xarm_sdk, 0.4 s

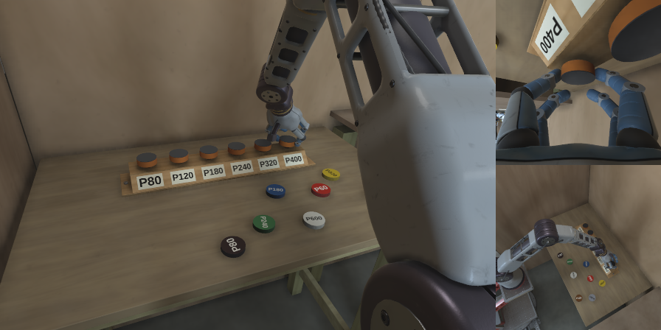R 967 -257 76, 41 -49 -77, 76 64 -1, 45, tips 19 -30 147, 18 31 147, -18 21 145, -18 -21 145. Camera 223 207 465, 79 -35 -50, -38 -92 6
arm.set_servo_cartesian([966.7, -256.8, 75.8, -179.5, 39.5, 130.5])
arm.set_gripper_position(303)
arm.move_thumb(18.6, -30.3, 146.7)
arm.move_index(18.4, 30.6, 146.9)
arm.move_middle(-18.4, 21.3, 144.8)
arm.move_ring(-18.4, -21.4, 144.7)

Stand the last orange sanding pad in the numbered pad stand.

arm.set_servo_cartesian([966.8, -256.8, 72.9, -179.5, 39.6, 130.5])
arm.set_gripper_position(206)
arm.move_thumb(18.6, -26.4, 146.6)
arm.move_index(18.4, 24.9, 146.1)
arm.move_middle(-18.4, 24.6, 146.5)
arm.move_ring(-18.4, -25.1, 146.4)
